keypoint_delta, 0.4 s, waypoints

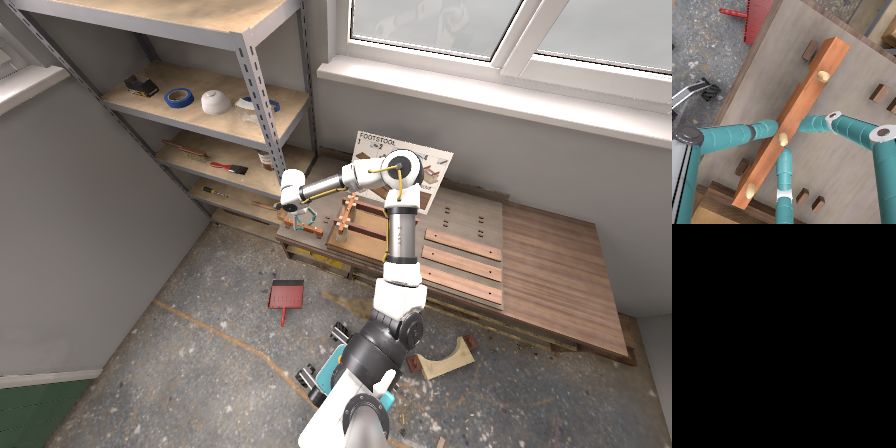R -144 887 499, 0 100 0, 34 0 94, 23, tips 0 -12 200, 17 11 199, -18 11 199. Base. Head -50 60. Camera 949, 0 87 50, 100 -1 0

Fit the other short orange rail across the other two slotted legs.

R547342505517501513483501488t500512495i497491498m503491498 B500500500
